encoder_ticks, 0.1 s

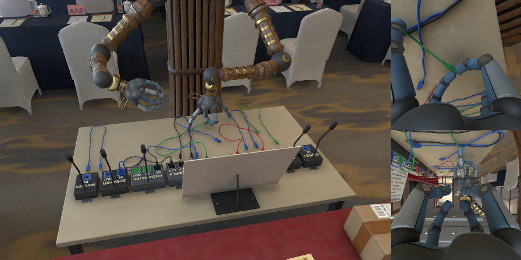R joints 91 49 -90 105 110 -86 -121, 531 -295 225, 1 88 -48, -70 35 62, 38, tips 0 -29 178, 29 0 179, 0 29 179, -29 0 179. L joints 30 48 -102 109 46 -93 98, 477 -39 22, 0 -1 -100, -96 -28 0, 4, tips 0 12 161, 131 0 168, 1 -12 161, -130 0 169. Torso joints 384. Base. Camera 1771 -372 965, -79 16 -60, 19 98 0
3086,2604,1028,3242,3295,1072,668,38,0,-29,178,29,0,179,0,29,179,-29,0,179,2394,2593,887,3286,2576,987,3158,4,0,12,161,131,0,168,1,-12,161,-130,0,169,384,0,0,2048

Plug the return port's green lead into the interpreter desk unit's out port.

3086,2604,1028,3242,3295,1072,669,38,0,-30,178,28,0,179,0,28,179,-30,0,178,2424,2598,905,3320,2598,1003,3120,0,0,-3,149,127,0,170,0,11,142,-122,0,174,384,0,0,2048
